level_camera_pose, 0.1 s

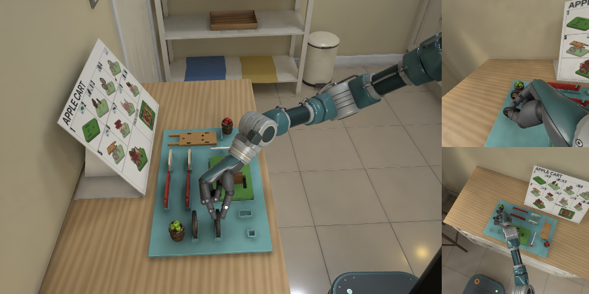R -24 675 518, 2 72 -70, -100 0 -3, 0, tips 15 36 124, 17 54 126, 7 44 70, -10 40 62, -21 40 56. Base. Camera 750, -2 67 74, 100 2 0
R494669379502572430400500497000t500500500i500500500m500500500r500500500l500500500 B500500500

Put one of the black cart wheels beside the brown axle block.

R494663381502572431400500497000t501508498i501492497m500500497r500500497l500500498
